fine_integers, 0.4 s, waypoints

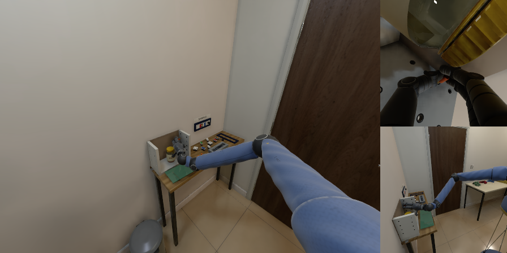R 1088 -183 160, 100 -5 -3, 6 60 80, 0, tips 0 -11 175, 15 0 173, -15 15 179. Base. Camera 148 -30 733, 87 -25 -42, -27 -96 0
108813,-18300,16013,7680,14563,6713,0,0,-1103,17517,1517,-17,17343,-1517,1540,17886,0,0,0

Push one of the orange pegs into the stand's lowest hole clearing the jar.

109273,-18523,16227,7685,14596,6687,0,0,622,16696,1517,-702,16971,-1517,-1145,16595,-1,1,4
